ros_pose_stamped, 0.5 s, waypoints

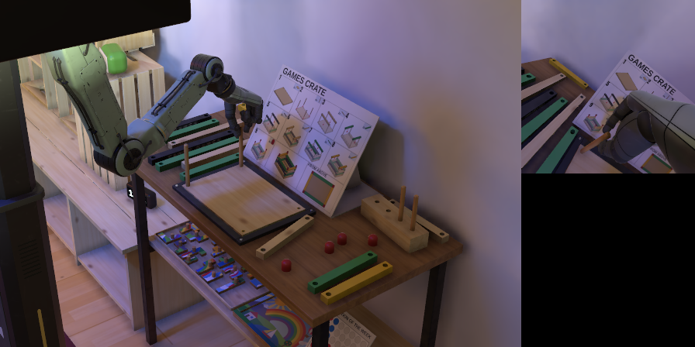R 632 118 140, 0 0 -100, 100 -2 0, 6, tips 17 38 149, 23 72 151, 8 54 85, -14 51 75. Base. Camera -605 -1615 1289, 51 68 -52, 80 -60 0
pose: {position: {x: 0.6320, y: 0.1177, z: 0.1404}, orientation: {x: 0.713, y: 0.701, z: 0.000, w: 0.003}}
gripper: {position: 0.0058}
thumb: {thumb_x: 0.0173, thumb_y: 0.0381, thumb_z: 0.1493}
index: {index_x: 0.0233, index_y: 0.0725, index_z: 0.1509}
middle: {middle_x: 0.0084, middle_y: 0.0536, middle_z: 0.0848}
ring: {ring_x: -0.0135, ring_y: 0.0508, ring_z: 0.0745}
base: {forward: 0.0000, left: 0.0000, turn_left: 0.000}

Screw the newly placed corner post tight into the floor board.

pose: {position: {x: 0.6320, y: 0.1172, z: 0.1403}, orientation: {x: 0.713, y: 0.701, z: -0.001, w: 0.002}}
gripper: {position: 0.0000}
thumb: {thumb_x: 0.0122, thumb_y: 0.0518, thumb_z: 0.1484}
index: {index_x: 0.0298, index_y: 0.0589, index_z: 0.1489}
middle: {middle_x: 0.0084, middle_y: 0.0535, middle_z: 0.0848}
ring: {ring_x: -0.0135, ring_y: 0.0508, ring_z: 0.0738}
